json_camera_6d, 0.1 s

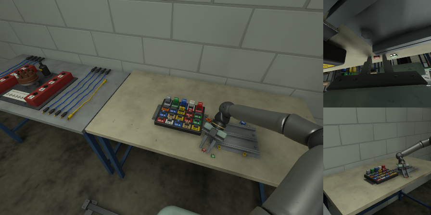R 220 206 747, -45 88 15, 76 46 -45, 31. Base. Camera 689, 0 -70 -71
{"arm": {"position": [0.220, 0.206, 0.747], "rotation": [0.467, 0.090, 0.880, 0.763, 0.461, -0.453], "gripper": 0.031}, "base": [0.000, 0.000, 0.000]}

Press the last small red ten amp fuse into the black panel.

{"arm": {"position": [0.219, 0.207, 0.749], "rotation": [0.455, 0.111, 0.884, 0.763, 0.463, -0.451], "gripper": 0.000}, "base": [0.000, 0.000, 0.000]}
